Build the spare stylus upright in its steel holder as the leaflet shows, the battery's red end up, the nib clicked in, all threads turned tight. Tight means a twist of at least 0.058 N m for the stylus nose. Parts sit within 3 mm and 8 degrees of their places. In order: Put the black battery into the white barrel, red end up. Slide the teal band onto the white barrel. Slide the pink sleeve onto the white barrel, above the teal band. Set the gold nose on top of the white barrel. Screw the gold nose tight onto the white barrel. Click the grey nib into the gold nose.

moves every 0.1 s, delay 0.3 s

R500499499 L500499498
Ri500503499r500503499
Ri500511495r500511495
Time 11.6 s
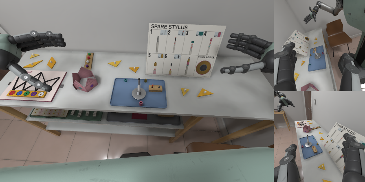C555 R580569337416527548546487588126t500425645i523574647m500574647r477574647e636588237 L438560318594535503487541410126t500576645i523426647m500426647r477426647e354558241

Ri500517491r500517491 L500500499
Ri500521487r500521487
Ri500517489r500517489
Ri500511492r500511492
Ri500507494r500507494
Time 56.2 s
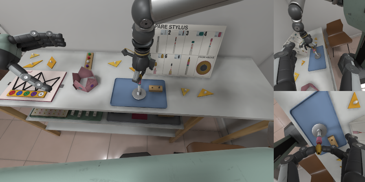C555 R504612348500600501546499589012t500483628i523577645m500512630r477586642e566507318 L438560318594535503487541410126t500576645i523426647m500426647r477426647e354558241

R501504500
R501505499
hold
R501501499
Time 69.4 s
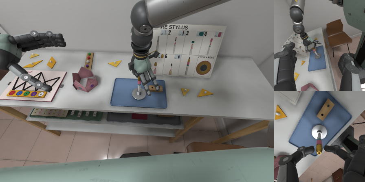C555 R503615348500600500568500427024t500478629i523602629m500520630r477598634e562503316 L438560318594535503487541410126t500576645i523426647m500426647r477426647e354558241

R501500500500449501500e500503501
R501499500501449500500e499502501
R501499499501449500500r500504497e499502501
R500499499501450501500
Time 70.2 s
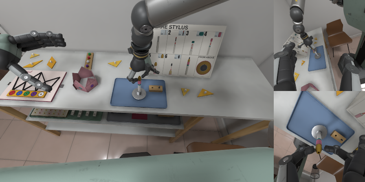C555 R503615348500600500568500573024t500478629i523602629m500520630r477599632e562503316 L438560318594535503487541410126t500576645i523426647m500426647r477426647e354558241

R501499499500479500500t500505500m500495500
R501499499500489500500
R501500499500495500500t500504500m500495500
R501501499t500503500m500495500
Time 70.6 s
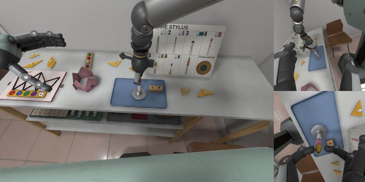C555 R503615349500600500525500597021t500480629i523602629m500519630r477599633e559500315 L438560318594535503487541410126t500576645i523426647m500426647r477426647e354558241

Rt500498500m500495500
Rt500500499i500500501m500498499r500504497
Rt500502498i500497503m500496497r500501499
Rt500505497i500494505m500494496r500497502
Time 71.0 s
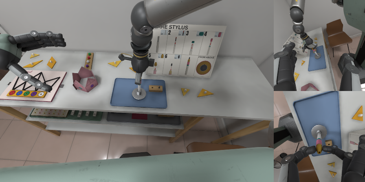C555 R503615349500600500520500598013t500483629i523602629m500514631r477599633e559500314 L438560318594535503487541410126t500576645i523426647m500426647r477426647e354558241

R501500499500504500500i500494505r500494505
R501499498500521500500t500505498i500494505m500493497r500494505
R501499498500540500500i500494505r500494505
R502499499500549500500i500493505r500494504
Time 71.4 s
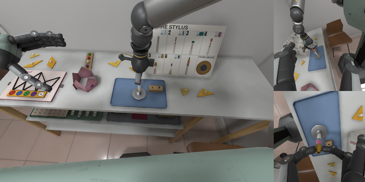C555 R503615349500600500523500597012t500483628i523598633m500513629r477597634e559501315 L438560318594535503487541410126t500576645i523426647m500426647r477426647e354558241

R501499499500550500500t500505498i500493505r500495503
R501499499500550500500
R501500499500551500500i500495503r500495503
R501500499500551500500i500497502r500494503
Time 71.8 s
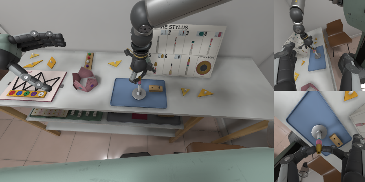C555 R503615348500600500578500562012t500483628i523590639m500513630r477590639e563505317 L438560318594535503487541410126t500576645i523426647m500426647r477426647e354558241

R501499499500551500500e504511506
R500500499500551500500i500498501r500496502
R501500499500551500500i500499500r500495502
R501500500499551500500
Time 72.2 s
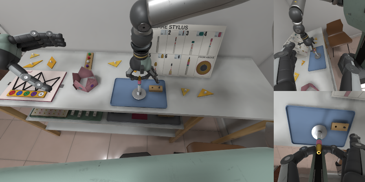C555 R503615348500600500600500491012t500483628i523587641m500513630r477584642e566511320 L438560318594535503487541410126t500576645i523426647m500426647r477426647e354558241

R501499500499551500500i500498501r500496502e502511504
R501499499500551500500i500496502
R501500499500551500500
R501500499500550500500e501508503
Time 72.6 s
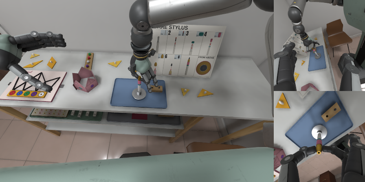C555 R503615348500600500572500430012t500483628i523585642m500513630r477579644e568515322 L438560318594535503487541410126t500576645i523426647m500426647r477426647e354558241

R501500499500551500500i500497501e498499500
R501500499500551500500
R501500499499551500500e498501501
R501500500499551500500i500498501e498499500
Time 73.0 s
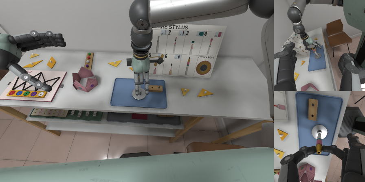C555 R503615348500600500494500400012t500483628i523581644m500513630r477578645e569518323 L438560318594535503487541410126t500576645i523426647m500426647r477426647e354558241

R501499500500550500500e498500500
R501500499500551500500e499500500
R502500499500551500500
R502500499499550500500e499502501
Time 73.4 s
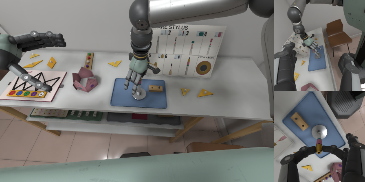C555 R503615348500600500426500432012t500484628i523578645m500513630r477578645e569518323 L438560318594535503487541410126t500576645i523426647m500426647r477426647e354558241

R501500499499550500500e499497499
R501499499500551500500
R501500499500551500500e499500500
R502500499500551500500
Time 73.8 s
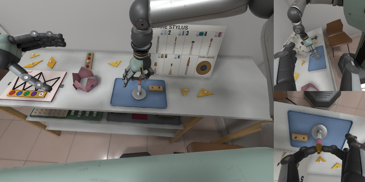C555 R503615348500600500400500493012t500484628i523578645m500513630r477578645e569519323 L438560318594535503487541410126t500576645i523426647m500426647r477426647e354558241

R501499499500551500500e500505502
R501500499499551500500e499499500
R501500499499547500500
R501500499500530500500e498502501
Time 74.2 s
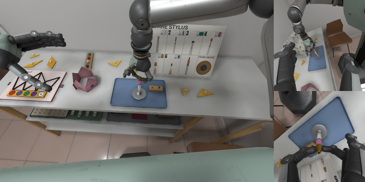C555 R503615348500600500423500564012t500484628i523578645m500513630r477578645e569519323 L438560318594535503487541410126t500576645i523426647m500426647r477426647e354558241

hold
hold
hold
R501499499500495500500t500502499m500496498
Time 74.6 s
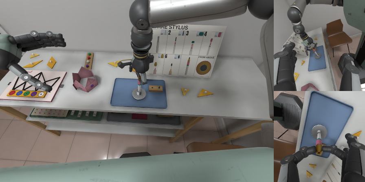C555 R503615348500600500468500595012t500484628i523578645m500513630r477578645e569519324 L438560318594535503487541410126t500576645i523426647m500426647r477426647e354558241

R501499499500488500500t500501500m500499500
R501499499500473500500t500499500m500501500
R501498499501457500500t500499500e495490497
R500498499501450501500t500498500m500501500
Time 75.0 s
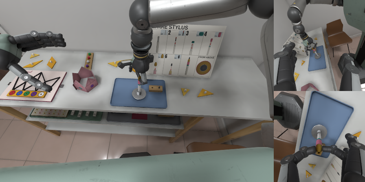C555 R503615348500600500463500593012t500483628i523578645m500513630r477578645e569519324 L438560318594535503487541410126t500576645i523426647m500426647r477426647e354558241

R500498499500450501500e494488495
R501499498500449500500t500496500m500503500
R501499498501449500500
R501499499501448500500t500498500i500502499r500502499e493489496
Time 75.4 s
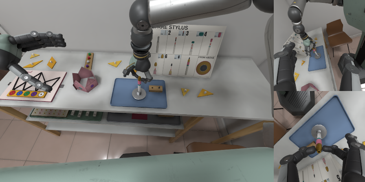C555 R503615348500600500411500545016t500482628i523578645m500515630r477578645e568514322 L438560318594535503487541410126t500576645i523426647m500426647r477426647e354558241

R501499499500449500500i500510495m500502500r500510495
R501499499500449500500i500514492m500502500r500514492e492488495
R501500499501449501500i500516490r500517490
R501499499501449501500i500513491r500513491
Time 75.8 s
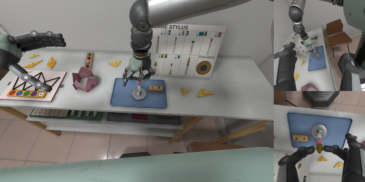C555 R503615348500600500402500479021t500479628i523578645m500517630r477579645e566510320 L438560318594535503487541410126t500576645i523426647m500426647r477426647e354558241

R501499498500448500500i500511492r500511492e490489493
R501499499500449500500i500508494r500507494e493495497
R501499499501449500500i500505496
R502500500501449500500e500501501
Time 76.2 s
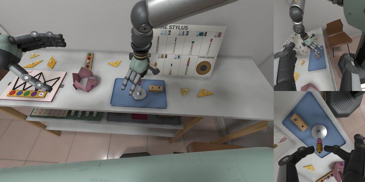C555 R503615348500600500445500417023t500479628i523596635m500519630r477597634e563506318 L438560318594535503487541410126t500576645i523426647m500426647r477426647e354558241

R502500499501449500500
R501499499500449500500e500502501
R501498499500449500500
R501500499500449501500e500502501
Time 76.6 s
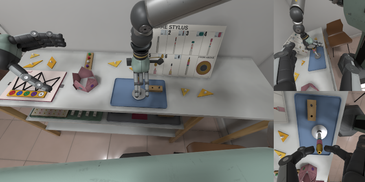C555 R503615348500600500518500402023t500479628i523602630m500519630r477602630e562503317 L438560318594535503487541410126t500576645i523426647m500426647r477426647e354558241

R501499499501449501500
R501499499501449500500e500502502
R501499499501449500500
R501500499500450500500e500503502
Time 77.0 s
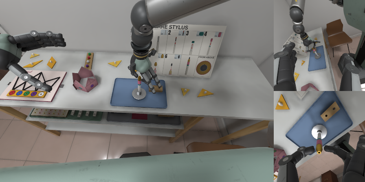C555 R503615348500600500587500451023t500479628i523602630m500519630r477602629e561503316 L438560318594535503487541410126t500576645i523426647m500426647r477426647e354558241

R501499499500449500500
R501500499500449501500e500502501
R501499500501449501500
R501499499501448500500e500502501
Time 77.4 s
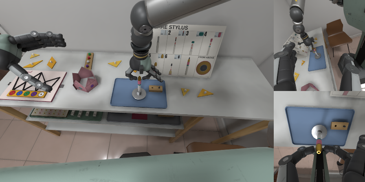C555 R503615348500600500597500525023t500479628i523602630m500519630r477602629e561503316 L438560318594535503487541410126t500576645i523426647m500426647r477426647e354558241

R501499499501451500500
R501500499500458500500
R501499499500468500500t500502500m500498500
R501499499500479500500t500505500m500495500
